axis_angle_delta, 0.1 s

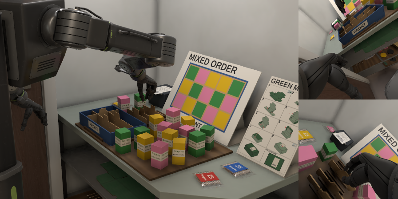R 598 -120 110, 0 0 -100, 98 -22 1, 14, tips 12 26 105, 20 52 105, 5 53 105, -8 34 56, -18 32 50. L 240 156 53, -8 0 -100, -98 21 8, 81, tips 13 10 103, 18 -89 104, 3 -90 105, -11 -90 102, -24 -88 86. Base. Camera -823 -977 678, 81 48 -33, 51 -86 0

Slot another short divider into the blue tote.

right position: 1.8 -1.9 -0.5; rotation: 0.00 0.01 -1.00 11.5; gripper: 1.4; thumb: 0.0 0.0 0.0; index: 0.0 0.0 0.0; middle: 0.0 -0.1 0.0; ring: 0.0 0.0 0.0; little: 0.0 0.0 0.0
left position: 0.0 0.0 0.0
base: 0.0 0.0 0.0
